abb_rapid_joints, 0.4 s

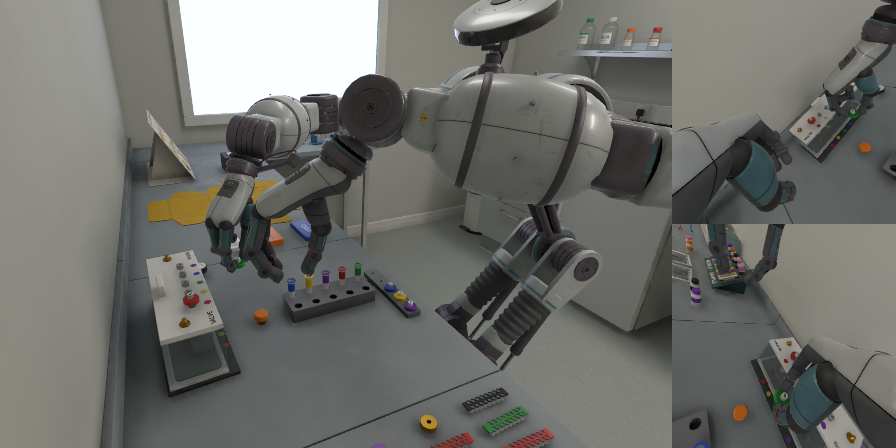R joints 116 6 -87 75 78 -57 16, 786 281 152, -1 -1 -100, 56 83 -2, 10, tips 21 36 153, 23 79 154, 9 55 80. L joints 140 83 -103 110 78 -65 30, 684 489 246, 0 0 -100, -100 0 0, 26, tips 22 -35 153, 34 -81 155, 9 -81 155. Torso joints 428. Base. Camera 704 1021 544, -15 -90 -40, -99 16 1
T_ROB_R: MoveAbsJ [115.7,5.9,-87.0,75.4,78.1,-57.0,15.7], vmax, fine, tool0;
T_ROB_R: g_MoveTo 10.4;
T_ROB_R: Set_thumb [21.3,36.4,152.8];
T_ROB_R: Set_index [23.3,79.1,154.2];
T_ROB_R: Set_middle [8.9,55.2,79.6];
T_ROB_L: MoveAbsJ [140.1,82.8,-102.9,110.5,77.7,-65.1,30.4], vmax, fine, tool0;
T_ROB_L: g_MoveTo 26.0;
T_ROB_L: Set_thumb [21.7,-34.7,152.9];
T_ROB_L: Set_index [33.6,-81.2,154.7];
T_ROB_L: Set_middle [9.1,-81.0,154.8];
Set_torso [427.8];
Set_base [0.0,0.0,0.0];

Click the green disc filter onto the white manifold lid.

T_ROB_R: MoveAbsJ [114.9,-5.0,-82.1,48.1,90.7,-58.4,-13.8], vmax, fine, tool0;
T_ROB_R: g_MoveTo 0.0;
T_ROB_R: Set_thumb [22.3,46.3,150.5];
T_ROB_R: Set_index [24.5,69.4,151.5];
T_ROB_R: Set_middle [8.9,55.1,80.4];
T_ROB_L: MoveAbsJ [140.2,82.9,-102.8,110.5,77.7,-65.1,30.4], vmax, fine, tool0;
T_ROB_L: g_MoveTo 26.3;
T_ROB_L: Set_thumb [21.8,-34.7,152.9];
